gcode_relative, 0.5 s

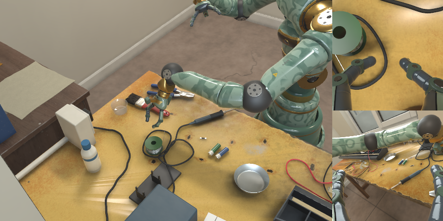R 346 -86 240, 7 99 -7, 92 -9 -37, 83, tips 0 -50 96, 0 49 97. L 567 172 47, 48 28 -83, 52 -86 0, 23, tips 0 17 96, 0 -17 96. Camera 545 890 792, -3 -72 -70, -99 11 -7

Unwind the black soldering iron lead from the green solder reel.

T2 G91 G1 X6.4 Y6.4 Z-36.1 A0.0 B0.0 C0.0 S15.5
T2 M100 (thumb) 0.0 -4.0 0.0
T2 M100 (index) 0.0 4.1 0.1
